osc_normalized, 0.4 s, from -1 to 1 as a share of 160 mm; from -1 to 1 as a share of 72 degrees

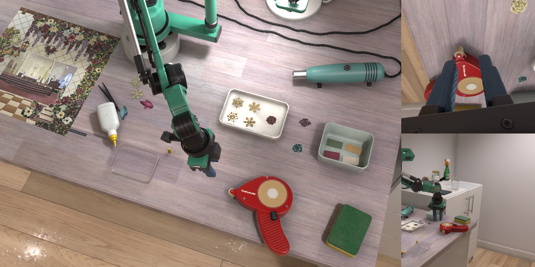R 315 272 114, -5 23 -97, -99 -16 1, 23. Camera 686 422 1101, -40 -18 -90, -33 94 -4

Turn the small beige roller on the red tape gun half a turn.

[0.166, 0.180, -0.294, 0.060, 0.033, 0.496, 0.39]
